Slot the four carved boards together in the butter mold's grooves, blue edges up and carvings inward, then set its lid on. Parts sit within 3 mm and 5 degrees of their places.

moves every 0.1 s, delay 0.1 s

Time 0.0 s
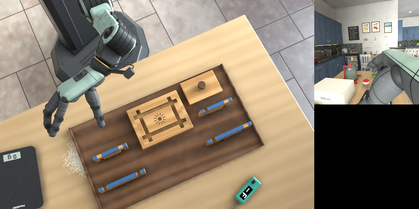C575 R445745302492564423412459476115t519487648i527625649m505626650r484626645e448780416

hold
B505500500
B517500500
B530500500
B538500500
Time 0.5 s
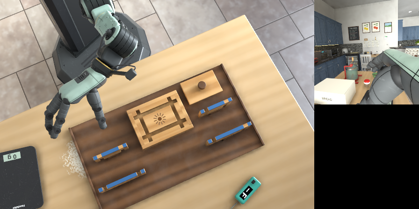C575 R450745298492563423412460476115t519487648i527625649m505626650r484626645e453780411

B539500500
B531500500
B517500500
hold
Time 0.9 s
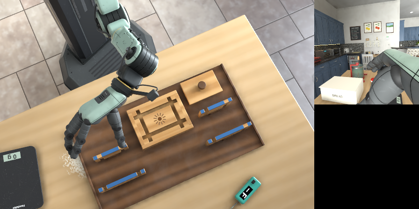C575 R461746287491564424412459476115t519487648i527625649m505626650r484626645e463780402

hold
hold
hold
hold
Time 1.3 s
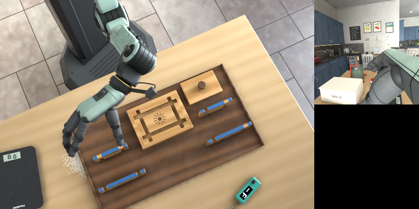C575 R460745288492564423412460476115t519487648i527625649m505626650r484626645e463780402

hold
Ri501500500m501500500r500488501
Ri502500500m502500500r500451492
Ri503500500m502500500r501431465
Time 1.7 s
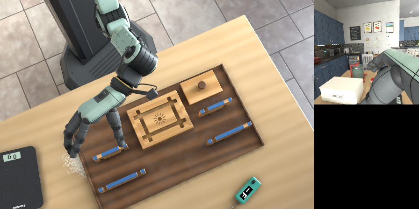C575 R460745288492564423412460476115t519487648i528625649m506626650r484604646e463780402

Rm502500500r503444438
Rr501475447
hold
Rr501500492
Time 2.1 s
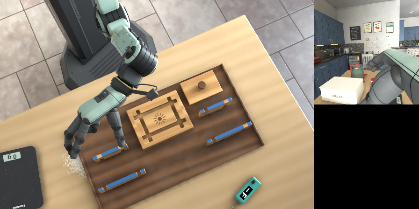C575 R460745288492564423412459476115t519487647i530625649m508626650r486548582e463780402

Ri500499500
R501502499501499504500t500504501i500494501m500496500
R502504497502497509500t500507501i500491501m500493500
R503508494504494517500t500509501i500490500m500490500
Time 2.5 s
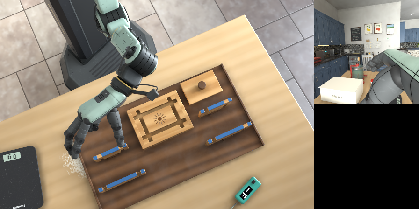C575 R460746288489564424415454473110t520491649i530618650m508622650r487548579e462780403

R505512491507491526500t500510500i500490500m500490500
R507515489509490531500t500510500i500490500m500490500
R508518488511489532500t500510500i500490500m500490500
R508520488513489532500t500510500i500490500m500489500
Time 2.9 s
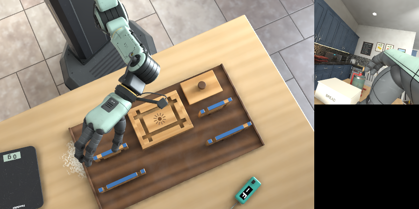C575 R462753283470566431447428454083t520504649i530605650m508608650r487548579e461782406

R508522488514490531500t500511500i500490500m500489500
R508524487516490529500t500511500i500489500m500489500
R509525487519490528500t500510500i500489500m500490500
R509527486521489527500t500510500i500495500m500494500
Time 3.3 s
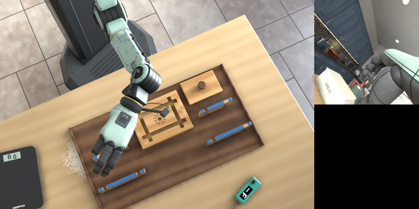C575 R465763278450563441491429431055t520518649i530591650m508594650r487548579e460782406

R510530485524489525500t500502500i500497500m500495500
R509531485526489522500t500502500m500496500
R508532486527489520500t500500499m500499500
R507533487528489517500t500508499i500495499m500497499r500500499
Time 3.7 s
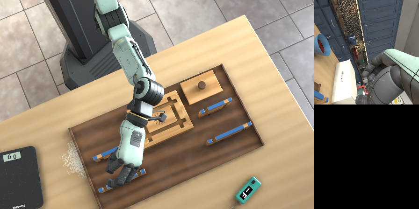C575 R468777272435562457525463410047t520522649i530588650m508589650r487548579e463779399

R507533488529488514500t500501500i501500500m500499500r500500501
R505530491523491509500t500501500i500499500m500499500r500500501
R503524496513495504500i500502500
R501517499505497501500
